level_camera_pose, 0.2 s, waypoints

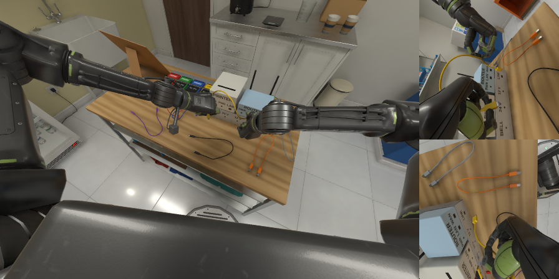R 142 411 366, -20 34 92, 9 94 -33, 0, tips 18 39 107, 19 50 108, 7 45 62, -11 44 55, -22 42 51. L -2 432 409, 15 87 47, -99 15 4, 1, tips 17 -34 106, 19 -56 108, 6 -45 63, -10 -42 56, -22 -41 51. Base. Head 7 57. Camera 604, 0 84 55, 100 0 0
R536603342480534592509594467000t500500500i500500500m500500500r500500500l500500500 L499608352515587547401515504001t500500500i500500500m500500500r500500500l500500500 B500500500 E500500

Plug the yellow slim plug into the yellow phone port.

R531608345465522591509597480000t503522484i505480483r501499500 L499606353517591538401517503000t503479487i504519486m500501500
